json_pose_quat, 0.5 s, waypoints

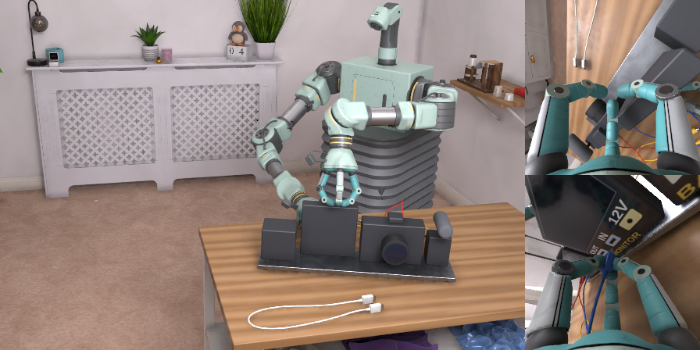R 602 183 46, 41 90 -16, -12 -13 -98, 3, tips 0 -20 145, 5 1 147, -4 1 147. L 686 270 183, 34 25 -91, 13 -97 -22, 17, tips 0 16 133, 14 -8 133, -14 -8 133. Base. Camera 1961 1098 854, -71 -60 -36, -66 76 2
{"right": {"position": [0.602, 0.183, 0.046], "rotation": [0.635, -0.740, 0.184, -0.122], "gripper": 0.003, "thumb": [0.000, -0.020, 0.145], "index": [0.005, 0.001, 0.147], "middle": [-0.004, 0.001, 0.147]}, "left": {"position": [0.686, 0.270, 0.183], "rotation": [0.119, -0.975, -0.047, -0.179], "gripper": 0.017, "thumb": [0.000, 0.016, 0.133], "index": [0.014, -0.008, 0.133], "middle": [-0.014, -0.008, 0.133]}, "base": [0.000, 0.000, 0.000]}

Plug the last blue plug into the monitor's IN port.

{"right": {"position": [0.612, 0.189, 0.044], "rotation": [0.639, -0.738, 0.171, -0.134], "gripper": 0.051, "thumb": [0.000, 0.014, 0.122], "index": [-0.037, -0.022, 0.098], "middle": [0.038, -0.022, 0.097]}, "left": {"position": [0.685, 0.270, 0.180], "gripper": 0.008, "thumb": [0.000, 0.011, 0.133], "index": [0.010, -0.006, 0.133], "middle": [-0.009, -0.006, 0.133]}}
